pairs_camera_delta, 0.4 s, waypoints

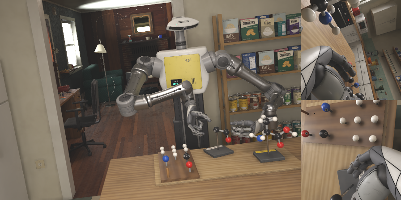R 282 138 1754, 69 41 -59, -46 88 7, 60, tips 12 13 135, 26 89 136, 7 89 136, -11 43 71. L 419 133 1706, -99 -10 8, 11 -47 88, 45, tips 14 -20 134, 25 -81 135, 6 -82 136, -11 -44 70. Base. Camera 648, -12 -97 -19

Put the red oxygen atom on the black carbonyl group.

R: position x=-1 y=+0 z=+0 rotation rx=+0.0 ry=-0.1 rz=+0.1 grip=+1 thumb thumb_x=+0 thumb_y=+0 thumb_z=+0 index index_x=+0 index_y=+0 index_z=+0 middle middle_x=+0 middle_y=+0 middle_z=+0 ring ring_x=+0 ring_y=+0 ring_z=+0 | L: position x=-25 y=-82 z=-28 rotation rx=+20.6 ry=+20.3 rz=+1.8 grip=-1 thumb thumb_x=+0 thumb_y=+0 thumb_z=+0 index index_x=+0 index_y=+0 index_z=+0 middle middle_x=+0 middle_y=+0 middle_z=+0 ring ring_x=+0 ring_y=+0 ring_z=+2 | base forward=+0 left=+0 turn_left=+0.0
